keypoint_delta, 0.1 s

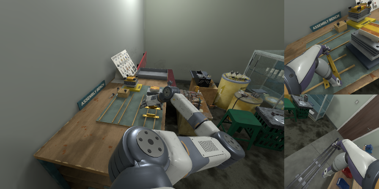R 570 281 -19, 0 100 0, 99 0 12, 96, tips 15 -12 123, 21 106 124, 4 106 125, -13 107 122, -28 104 102. L 66 493 645, 3 95 31, 96 7 -29, 96, tips 16 20 119, 21 -112 121, 3 -98 124, -12 -113 118, -28 -110 98. Base. Head 83 31. Camera 552, 0 52 85, 100 0 0

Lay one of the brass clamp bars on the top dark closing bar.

R500500500 L500453502496499502504500499t499498501i500500500m500507500r500500500 B500500500
